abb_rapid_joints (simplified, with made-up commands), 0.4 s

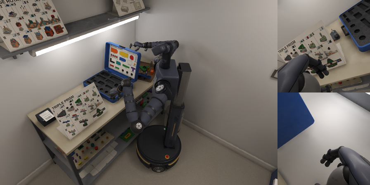R joints 70 124 -90 96 30 19 60, 367 -705 247, 65 -19 -73, 73 -8 68, 49, tips 15 15 124, 24 79 125, 6 79 125, -10 40 66, -21 39 60. L joints 58 54 -31 134 69 -100 41, 437 201 247, 0 0 -100, -94 34 0, 21, tips 15 -29 125, 24 -65 125, 7 -65 125, -10 -41 66, -21 -39 60. Torso joints 703. Base. Camera 226 1247 1192, 2 -77 -64, -100 -5 2
T_ROB_R: MoveAbsJ [70.4,123.9,-90.2,96.0,30.5,18.5,59.5], v10, fine, tool0;
T_ROB_R: g_MoveTo 49.3;
T_ROB_R: Set_thumb [15.0,14.8,123.7];
T_ROB_R: Set_index [24.0,79.0,125.0];
T_ROB_R: Set_middle [6.1,79.3,125.2];
T_ROB_R: Set_ring [-9.7,40.4,66.3];
T_ROB_R: Set_little [-21.0,38.8,60.0];
T_ROB_L: MoveAbsJ [57.8,53.6,-31.2,133.6,69.3,-100.0,41.1], v10, fine, tool0;
T_ROB_L: g_MoveTo 21.4;
T_ROB_L: Set_thumb [14.7,-28.9,124.7];
T_ROB_L: Set_index [23.9,-65.2,125.5];
T_ROB_L: Set_middle [6.8,-65.5,125.0];
T_ROB_L: Set_ring [-9.8,-40.7,65.7];
T_ROB_L: Set_little [-21.1,-39.3,59.5];
Set_torso [703.5];
Set_base [0.0,0.0,0.0];

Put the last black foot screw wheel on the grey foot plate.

T_ROB_R: MoveAbsJ [68.4,117.4,-88.5,94.1,36.5,-4.3,63.6], v200, fine, tool0;
T_ROB_R: Set_thumb [15.1,14.8,123.8];
T_ROB_R: Set_index [24.0,78.2,125.0];
T_ROB_R: Set_middle [6.1,78.7,125.1];
T_ROB_R: Set_ring [-9.7,40.5,65.6];
T_ROB_R: Set_little [-20.8,38.7,60.0];
T_ROB_L: g_MoveTo 21.5;
T_ROB_L: Set_thumb [14.6,-28.4,124.9];
T_ROB_L: Set_index [24.1,-65.6,125.8];
T_ROB_L: Set_middle [6.8,-65.3,124.9];
T_ROB_L: Set_little [-21.7,-39.4,59.0];
